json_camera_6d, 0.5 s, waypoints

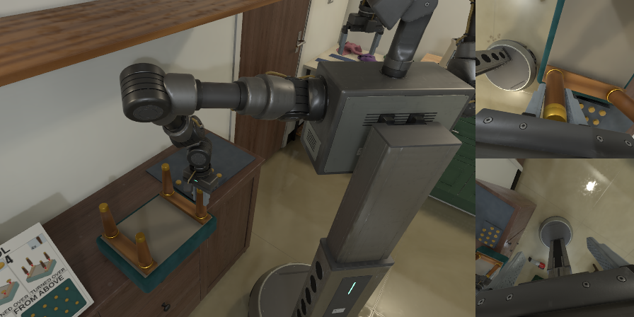R 425 -385 1115, -6 77 64, 99 -4 14, 110. L -126 139 1068, -6 77 64, -84 -38 39, 32. Base. Camera 970, 6 -77 -64
{"right": {"position": [0.425, -0.385, 1.115], "rotation": [-0.135, -0.639, 0.757, 0.989, -0.039, 0.143], "gripper": 0.110}, "left": {"position": [-0.126, 0.139, 1.068], "rotation": [-0.542, 0.510, -0.668, -0.838, -0.385, 0.386], "gripper": 0.032}, "base": [0.000, 0.000, 0.000]}

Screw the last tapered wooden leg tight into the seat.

{"right": {"position": [0.425, -0.385, 1.115], "rotation": [-0.135, -0.639, 0.758, 0.989, -0.039, 0.143], "gripper": 0.110}, "left": {"position": [-0.126, 0.138, 1.068], "rotation": [-0.882, 0.256, -0.395, -0.467, -0.585, 0.663], "gripper": 0.043}, "base": [0.000, 0.000, 0.000]}
